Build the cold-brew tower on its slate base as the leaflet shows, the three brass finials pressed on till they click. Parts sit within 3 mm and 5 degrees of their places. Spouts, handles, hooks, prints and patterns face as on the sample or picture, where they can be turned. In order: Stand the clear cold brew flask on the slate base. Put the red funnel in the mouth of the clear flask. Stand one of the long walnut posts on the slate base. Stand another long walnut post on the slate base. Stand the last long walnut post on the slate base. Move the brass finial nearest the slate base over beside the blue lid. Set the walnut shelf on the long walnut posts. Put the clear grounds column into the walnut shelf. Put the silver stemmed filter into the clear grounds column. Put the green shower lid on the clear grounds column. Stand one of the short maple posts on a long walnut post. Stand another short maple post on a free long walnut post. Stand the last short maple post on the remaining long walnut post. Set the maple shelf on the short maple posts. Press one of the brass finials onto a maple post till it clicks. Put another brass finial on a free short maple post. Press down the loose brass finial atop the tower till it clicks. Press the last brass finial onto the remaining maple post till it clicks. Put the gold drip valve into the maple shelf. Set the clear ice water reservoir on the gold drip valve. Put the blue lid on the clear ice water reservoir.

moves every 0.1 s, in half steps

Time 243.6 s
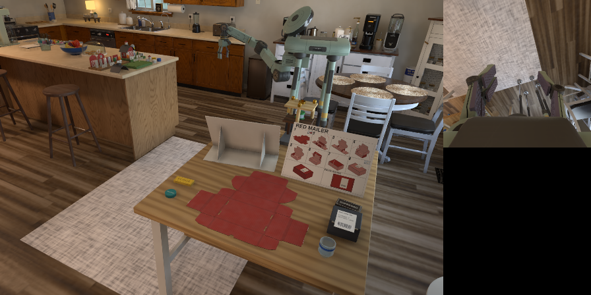C527 R505637961500600499574500567079e586614941

B531471459
B527475465
B524478469
B520482474
B517486479
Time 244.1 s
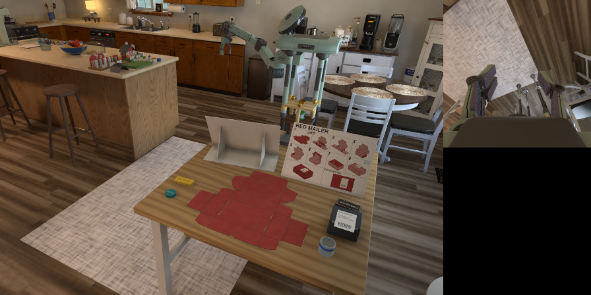C527 R511637997500600499582501558079e588614970

B512490485
B508493490
B504496495
hold
hold
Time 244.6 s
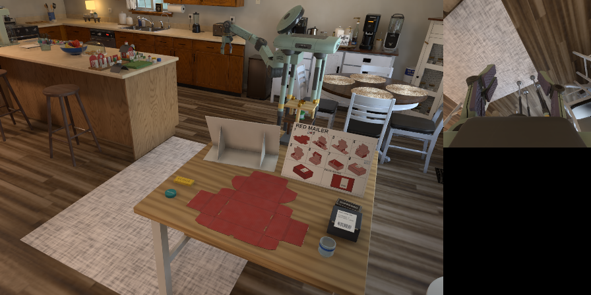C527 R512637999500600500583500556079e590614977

hold
hold
hold
B501500501
B505500504
B509500507
